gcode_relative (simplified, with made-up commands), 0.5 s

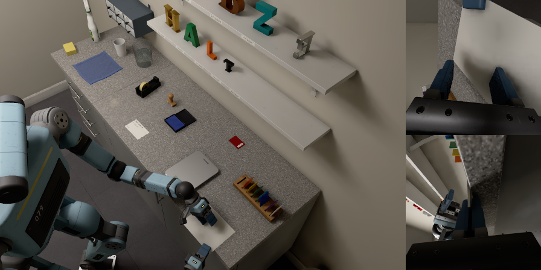R 693 7 2, 43 90 0, 0 0 -100, 2. L 692 114 41, 62 -41 -67, -56 37 -74, 59. Camera 741 -524 1417, -7 63 -78, 99 11 0

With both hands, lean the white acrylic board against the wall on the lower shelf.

T1 G91 G1 X-21.1 Y-21.6 Z-0.4 A-0.9 B0.3 C-0.5 S0.0
T2 G91 G1 X-77.2 Y9.7 Z20.1 A-4.4 B-7.7 C2.0 S43.7
